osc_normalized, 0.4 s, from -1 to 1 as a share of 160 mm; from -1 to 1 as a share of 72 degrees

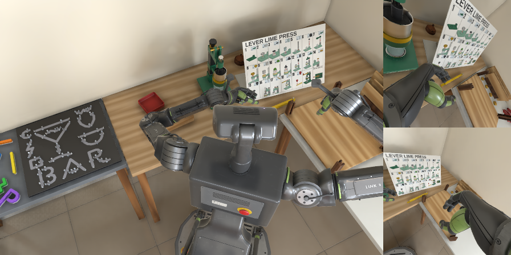R 341 -232 361, 9 24 -97, 94 -34 1, 30, tips 15 24 124, 24 70 125, 7 69 125, -10 41 66, -22 39 60. L 496 14 143, 14 -93 -35, -87 -28 41, 44, tips 15 -17 125, 24 -76 125, 6 -76 125, -10 -40 66, -22 -39 59. Base. Camera -470 -24 1309, 53 19 -83, 30 -95 -3

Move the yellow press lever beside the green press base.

[0.003, -0.005, -0.002, 0.000, 0.000, 0.000, 0.38, 0.000, 0.000, 0.000, 0.000, 0.000, 0.000, 0.000, 0.000, 0.000, 0.000, 0.000, 0.000, 0.000, 0.000, 0.000, 0.190, -0.235, -0.203, 0.220, -0.010, 0.077, 0.23, 0.008, -0.025, -0.007, 0.000, 0.019, -0.006, 0.000, 0.021, -0.008, 0.000, 0.000, 0.000, 0.000, 0.000, 0.000, 0.000, 0.000, 0.000]
